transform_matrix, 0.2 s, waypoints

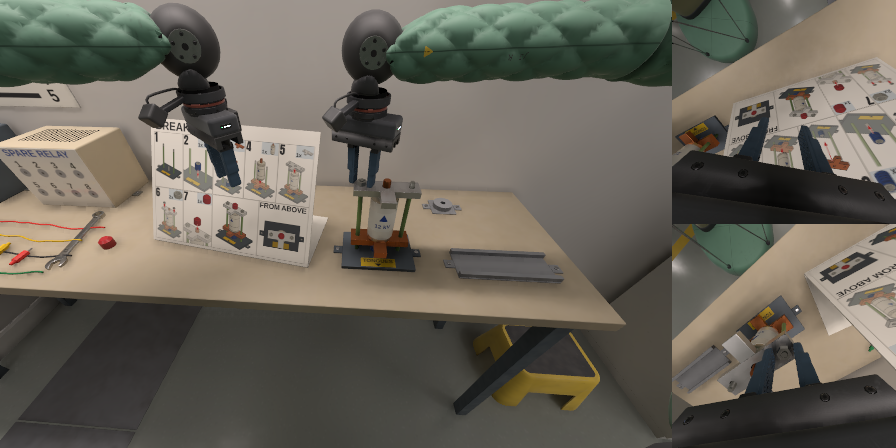R 572 -98 207, 0 0 -100, 54 84 0, 27. L 597 164 213, 0 0 -100, 76 65 0, 42. Camera 146 -7 454, 76 -7 -64, -9 -100 0
right matrix: -0.842 0.540 0.004 0.572 0.540 0.842 0.002 -0.098 -0.003 0.004 -1.000 0.207; gripper: 0.027
left matrix: -0.655 0.756 -0.001 0.597 0.756 0.655 -0.003 0.164 -0.002 -0.002 -1.000 0.213; gripper: 0.042

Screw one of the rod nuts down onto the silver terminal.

right matrix: -0.987 0.158 0.003 0.572 0.158 0.987 0.004 -0.098 -0.002 0.004 -1.000 0.207; gripper: 0.003
left matrix: -0.655 0.756 -0.001 0.597 0.756 0.655 -0.002 0.164 -0.001 -0.002 -1.000 0.213
